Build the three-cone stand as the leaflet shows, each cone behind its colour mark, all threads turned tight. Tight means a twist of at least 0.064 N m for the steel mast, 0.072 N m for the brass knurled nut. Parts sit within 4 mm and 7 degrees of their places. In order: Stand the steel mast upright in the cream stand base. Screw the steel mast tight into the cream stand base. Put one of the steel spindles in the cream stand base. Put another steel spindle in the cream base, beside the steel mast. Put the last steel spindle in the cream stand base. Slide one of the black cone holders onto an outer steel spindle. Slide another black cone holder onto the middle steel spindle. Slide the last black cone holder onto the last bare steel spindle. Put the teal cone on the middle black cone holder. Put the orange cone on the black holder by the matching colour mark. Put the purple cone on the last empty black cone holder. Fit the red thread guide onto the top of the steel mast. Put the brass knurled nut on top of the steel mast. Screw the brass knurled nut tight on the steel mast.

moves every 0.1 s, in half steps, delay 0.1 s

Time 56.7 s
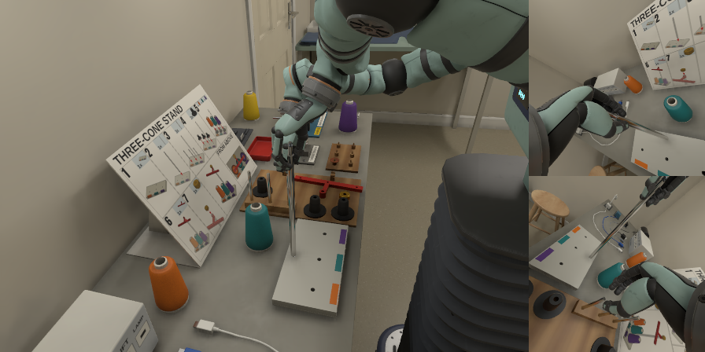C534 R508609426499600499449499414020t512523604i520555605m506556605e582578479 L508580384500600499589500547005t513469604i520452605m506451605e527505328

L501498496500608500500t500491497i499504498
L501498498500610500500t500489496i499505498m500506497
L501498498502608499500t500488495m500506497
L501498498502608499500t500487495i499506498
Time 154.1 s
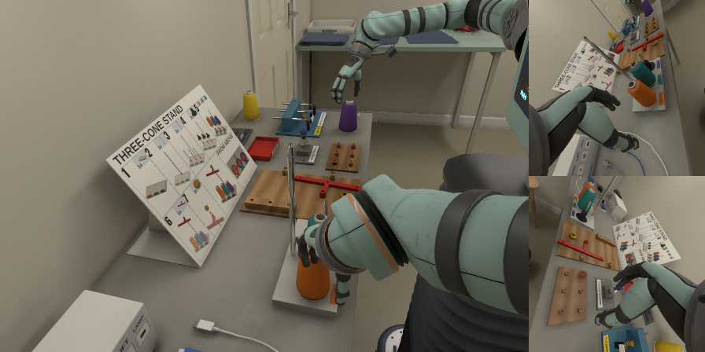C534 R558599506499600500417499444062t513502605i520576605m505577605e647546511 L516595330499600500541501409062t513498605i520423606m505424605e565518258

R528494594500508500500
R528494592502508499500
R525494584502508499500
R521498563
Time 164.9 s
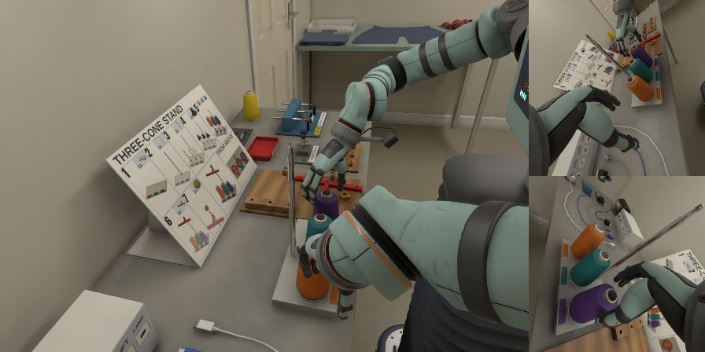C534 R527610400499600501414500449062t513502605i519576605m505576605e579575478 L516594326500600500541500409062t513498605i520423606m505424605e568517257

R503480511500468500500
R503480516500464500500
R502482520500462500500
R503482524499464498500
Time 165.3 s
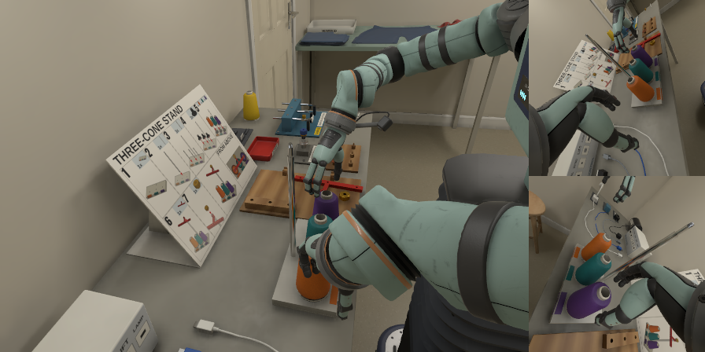C534 R527606402499600501430500429062t513502605i519576605m505576605e579570482 L516594326500600500541500409062t513498605i520423606m505424605e568517257

R504486528499464498500
R505490532500462500500
R504494534500462500500
R504498534500464500500
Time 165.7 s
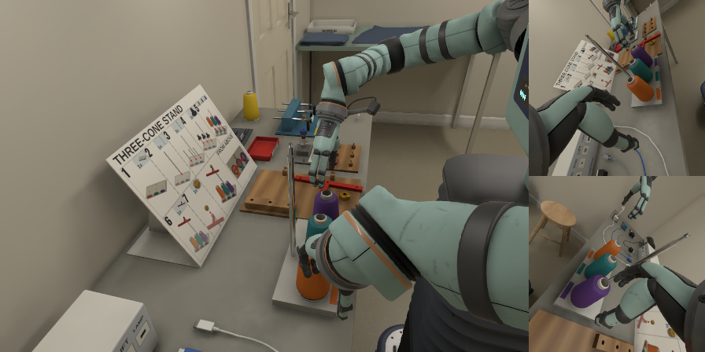C534 R527604409500600501453500412062t513502605i519576605m505576605e581566487 L516594326500600500541500409062t513498605i520423606m505424605e568517257

R505504536500464500500e511506507
R505512538500462500500
R505518538500462500500
R506522540500464500500
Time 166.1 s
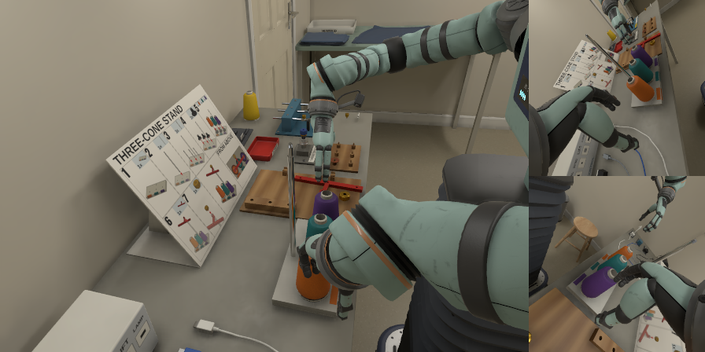C534 R528606416500600500479500402062t513502605i519576605m505576605e583566489 L516594326500600500541500409062t513498605i520423606m505424605e568517257

R506528540500464500500
R506534540500462500500
R506540540502462499500
R505542538502464499500
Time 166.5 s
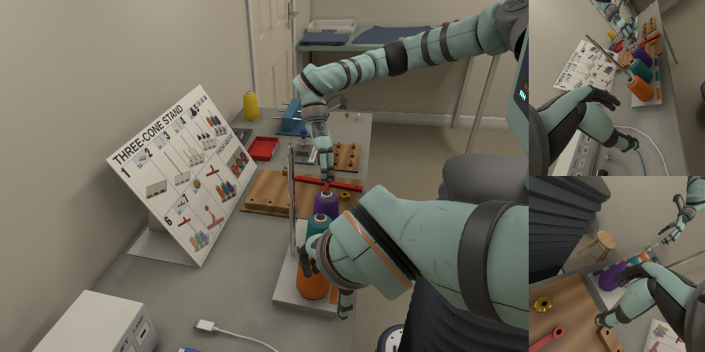C534 R528613425500600499508499400062t513502605i519576605m505576605e584568489 L516594326500600500541500409062t513498605i520423606m505424605e568517257

R507544538500464500500
R509548537501462502500
R509548537502464501500
R508544533502466499500
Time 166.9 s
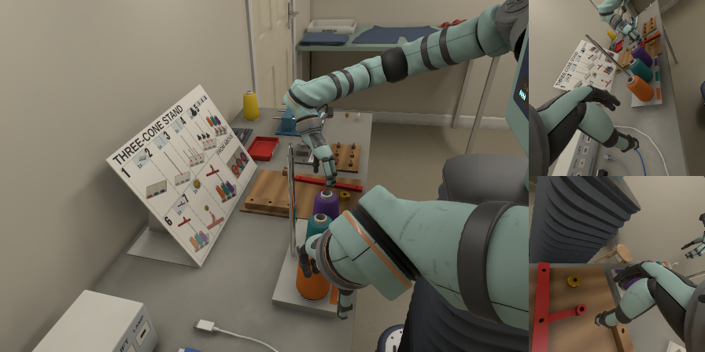C534 R530624433500600499536499407062t513502605i519576605m505576605e584571486 L516594326500600500541500409062t513498605i520423606m505424605e568517257

R507538531500468500500
R506526521500476500500
hold
R503498503502498501500
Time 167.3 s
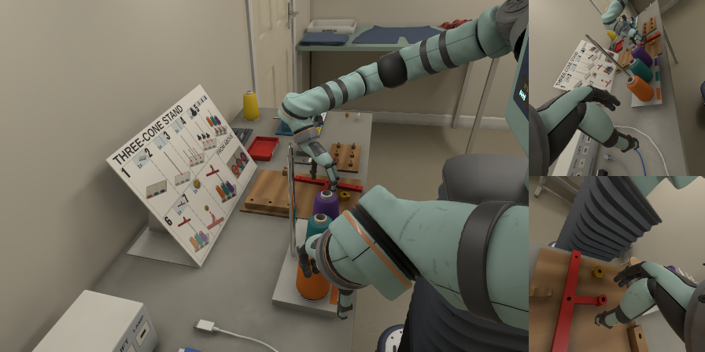C534 R531632439501600499554499416062t513502605i519576605m505576605e582574482 L516594326500600500541500409062t513498605i520423606m505424605e568517257

hold
hold
R502514499t500506500i501494500m500494500
R502530499t500511500i501488500m500489500
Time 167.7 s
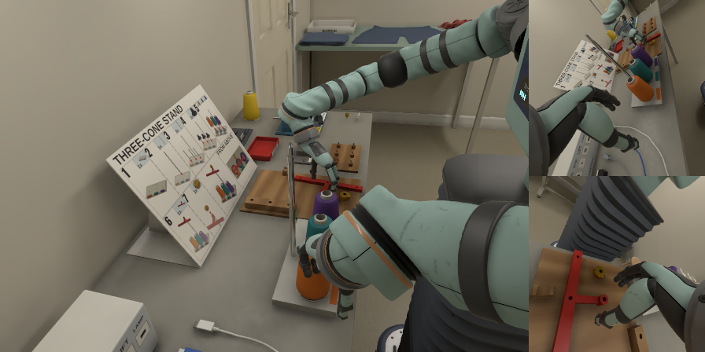C534 R531632439500600500554500416062t513502605i519576605m505576605e582574482 L516594326500600500541500409062t513498605i520423606m505424605e568517257

R502532499t500512500i500488500m500488500
R502528501t500506500i500497500m500493500
R502514501t500504500i500498500m500498500
R502502501t500499500i500498500m500498500
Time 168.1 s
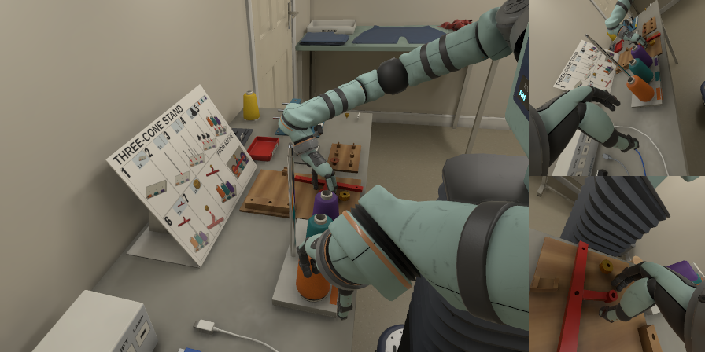C534 R531639439500600500554500416040t513513605i520566605m505565605e582577479 L516594326500600500541500409062t513498605i520423606m505424605e568517257

Rt500503500i500496500m500497500
Rt500502500i500499500m500498500
R502498501500498500500t500508499i500497500m500496499
Rt500504500i500496500m500496500
Rt500505500i500495500m500495500
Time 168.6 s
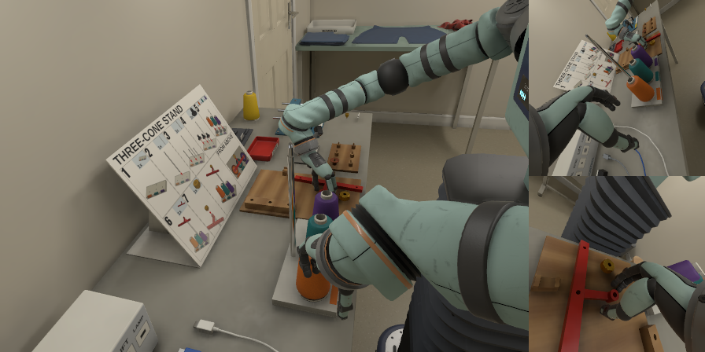C534 R531639439500600500554500416032t513517604i520562605m505561605e582577479 L516594326500600500541500409062t513498605i520423606m505424605e568517257

Rt500503500i500495500m500496500
Rt500504500i500495500m500495500
Rt500504500i500495500m500495500
Rt500504500i500495500m500496500
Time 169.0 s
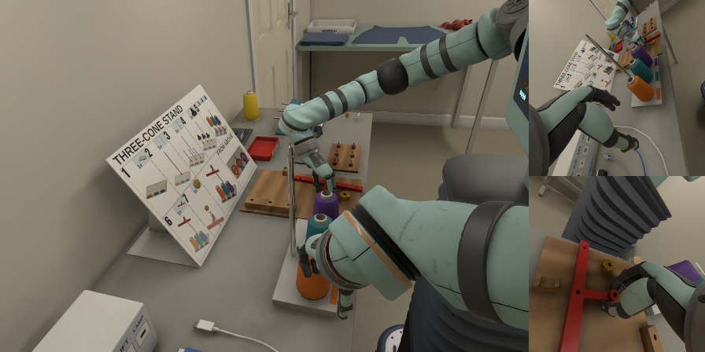C534 R531639439500600500555500416022t513521604i520556605m505556605e582577479 L516594326500600500541500409062t513498605i520423606m505424605e568517257

Rt500504500i500495500m500495500
Rt499504500i500495500m500495500
Rt499504500i500494500m500495500
Rt500501500i500497500m501500500
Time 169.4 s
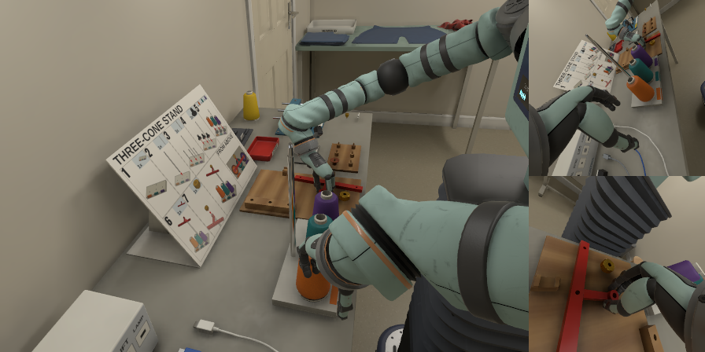C534 R531639439500600500555500416013t513525605i520551606m505551605e582577479 L516594326500600500541500409062t513498605i520423606m505424605e568517257

Rt501506498i499497498m500498498
Rt502512496i498495497m500495497
R501492502i499496498
R502472499500504500500i499495499
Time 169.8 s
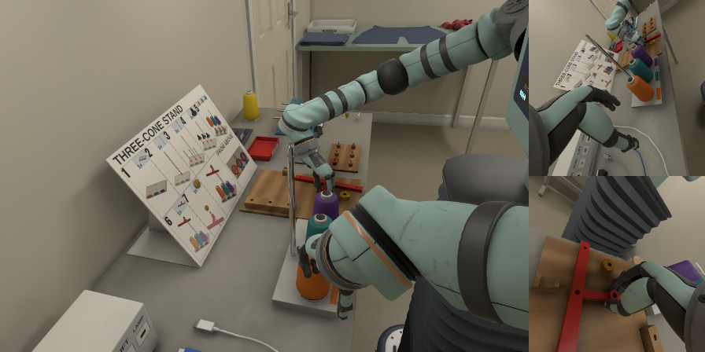C534 R531639439500600500555500416011t513527604i520550605m505550605e582577479 L516594326500600500541500409062t513498605i520423606m505424605e568517257

R502450499500510500500t501510497
R501428496500520500500i499494498
R498412488500530500500t500510497
R497414482498534501500t500512496i499493497m500494498
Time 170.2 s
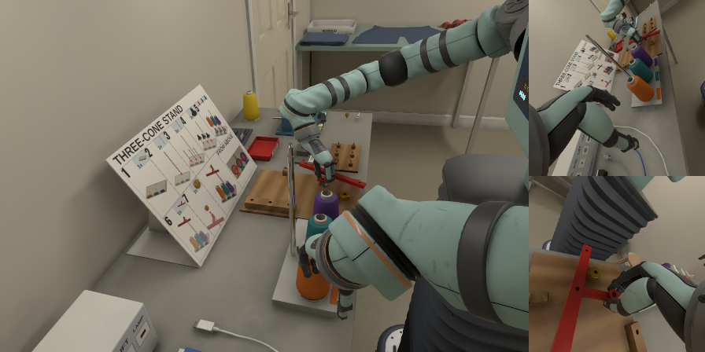C534 R530627438500600501545501411010t514527604i520550605m505550605e583573484 L516594326500600500541500409062t513498605i520423606m505424605e568517257

R496426478498536501500t500513496
R492440475500536500500t500514495i498493497m499493497
R492450475500536500500i498493498
R495458476498538499500
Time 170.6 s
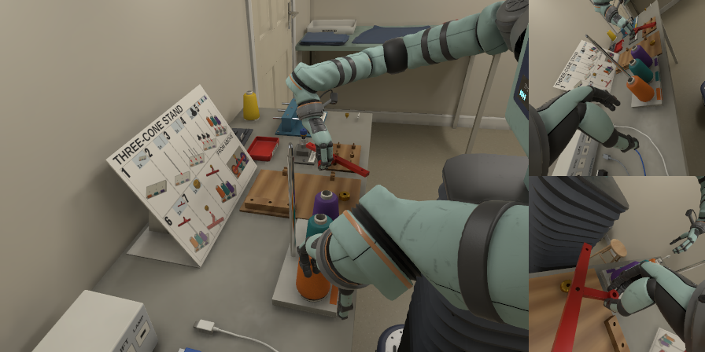C534 R528612433500600501519501402010t513527604i520549605m505550605e584567490 L516594326500600500541500409062t513498605i520423606m505424605e568517257

R496464480498536501500
R495464483498536501500
R495464485498536501500
R495462483500536500500
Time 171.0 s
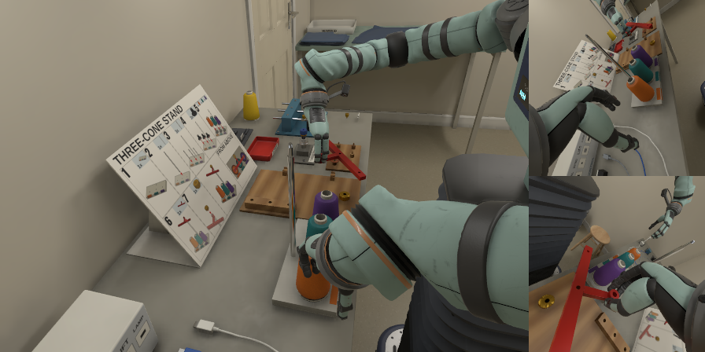C534 R527604428500600500490500400009t513528604i520550605m504550605e586564492 L516594326500600500541500409062t513498605i520423606m505424605e568517257

R495458483500536500500
R494452479498536501500
R489446470498536501500
R483438459500538500500
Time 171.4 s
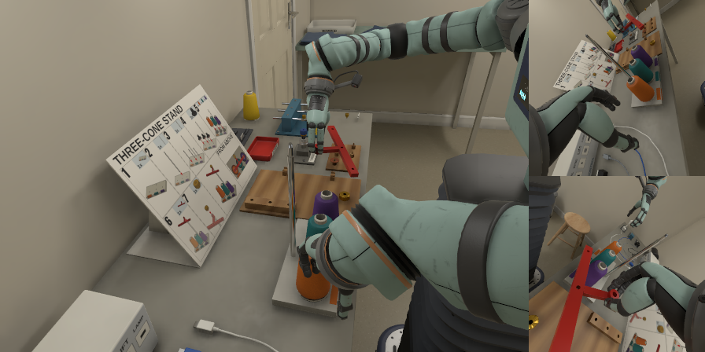C534 R525595423500600500463500407009t513528604i520550605m504550605e586558494 L516594326500600500541500409062t513498605i520423606m505424605e568517257

R477432446500536500500t500510497m501494498
R474430435500532500500t500512496m501493497
R472432427500530500500t500513496
R470436421498526501500
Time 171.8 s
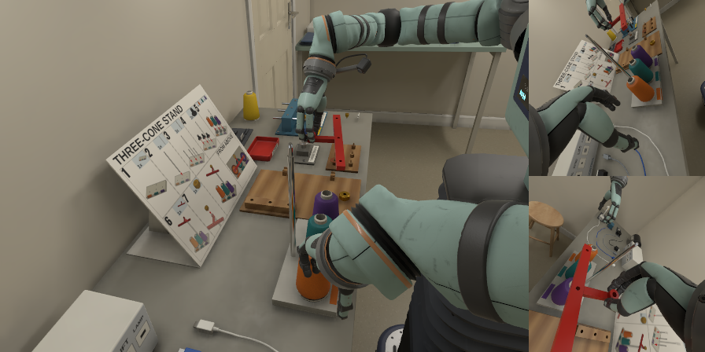C534 R519581411500600501441501420010t513527604i520549605m505550605e577548489 L516594326500600500541500409062t513498605i520423606m505424605e568517257

R469438418498522501500
R469444419498518501500
R473450425498516501500
R479462437501512502500
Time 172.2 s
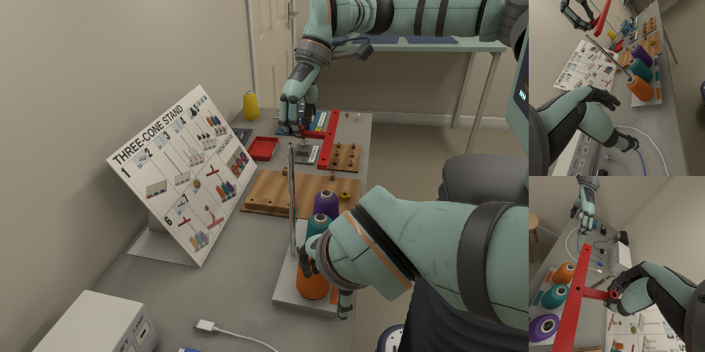C534 R512568392500600500429500430010t513527604i520549605m506550605e564537475 L516594325500600500541500409062t513498605i520423606m505424605e568517257

R484470455501508502500
R493482477498504501500
hold
Rt500509497i499495498m499495498
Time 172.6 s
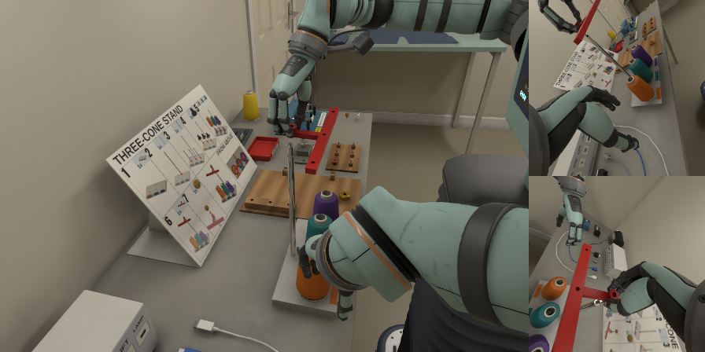C534 R508564384500600500425500434010t513527604i520549605m506550605e560532464 L516594325500600500541500409062t513498605i520423606m505424605e568517257

hold
R502498501
R501502502494494500500
R499508504489488497500
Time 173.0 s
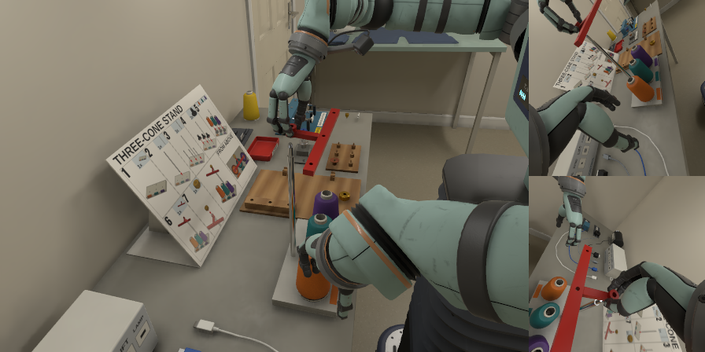C534 R508564384500600499425499433010t513527604i520549605m505550605e560532465 L516594326500600500541500409062t513498605i520423606m505424605e568517257

R500510506489488497500
R500510506493490498500
R501504504496494499500
hold
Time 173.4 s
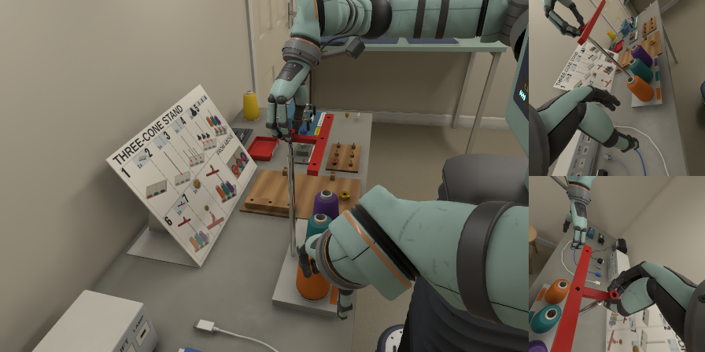C534 R507567385502600493431496428010t513527604i520549605m505550605e560538467 L516594326500600500541500409062t513498605i520423606m505424605e568517257

R504496499
hold
hold
hold
hold
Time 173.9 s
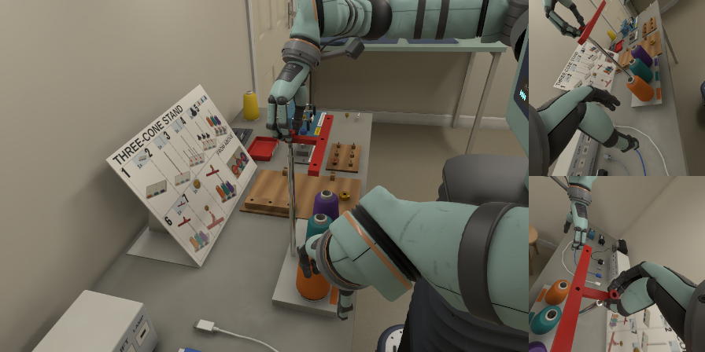C534 R508567384502600492431496427010t513527604i520549605m505550605e560538467 L516594326500600500541500409062t513498605i520423606m505424605e568517257

R505496503
hold
hold
hold
R502498499498498494500
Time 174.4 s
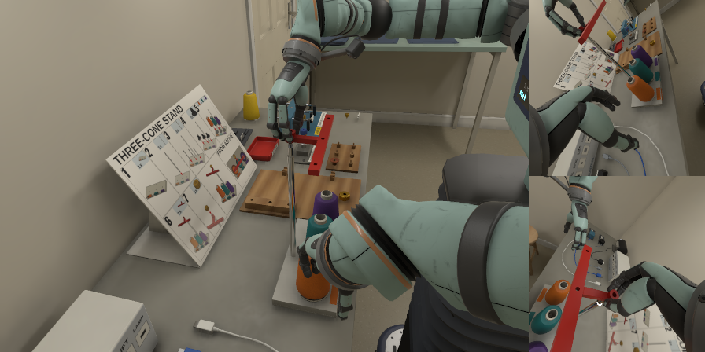C534 R508567384502600492431496427010t513527604i520549605m505550605e560538467 L516594326500600500541500409062t513498605i520423606m505424605e568517257

R502500499495494489500
R500502500
R501506502
R503510503
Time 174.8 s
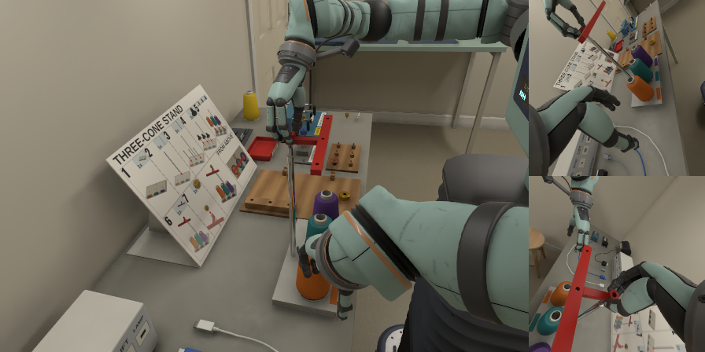C534 R508567384507599490433497426010t513527604i520549605m505550605e560539466 L515594326500600500541500409062t513498605i520423606m505424605e568517257

R505514503
R504514501
R502516501
R502518501t499509498
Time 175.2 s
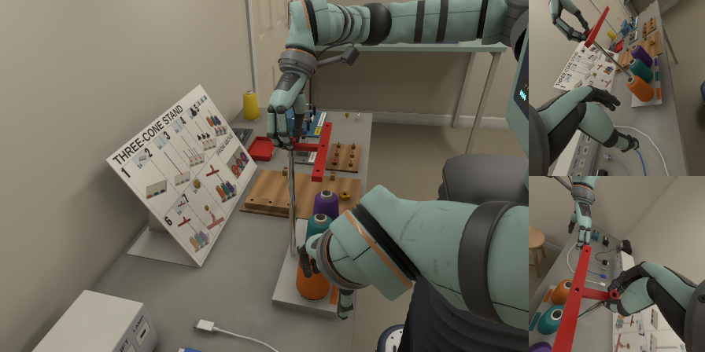C534 R508571384507599490433497426010t513527604i520549605m505550605e560541466 L516594326500600500541500409062t513498605i520423606m505424605e568517257

R502514501
R502506501
hold
hold
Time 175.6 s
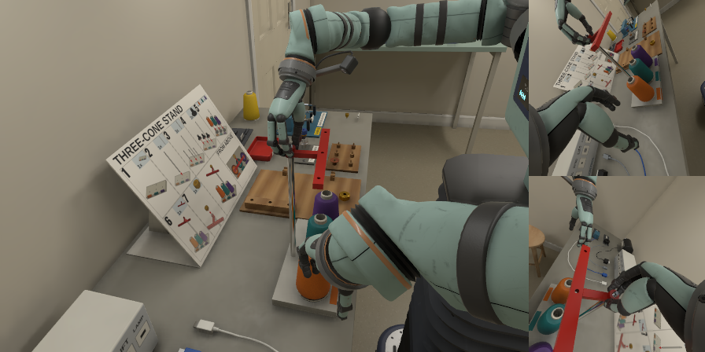C534 R508574384507599490433497426010t512527604i520549605m505550605e561543466 L516594326500600500541500409062t513498605i520423606m505424605e568517257

Rt500505499i499498499m500497499
Rt501500500i500499500m500499500
Rt500499500i500501500m500501500
Rt500498500i500502500m500502500
